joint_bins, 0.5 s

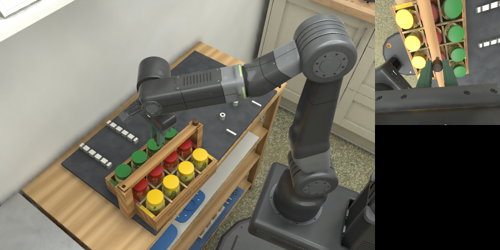R joints -25 20 86 0 75 -42, 480 124 243, 0 -1 -100, 92 -39 0, 18. Torso joints 426. Base. Camera 158 679 1056, 25 -59 -77, -91 -42 3

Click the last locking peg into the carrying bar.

92 160 88 128 137 166 0 128 128 128 128
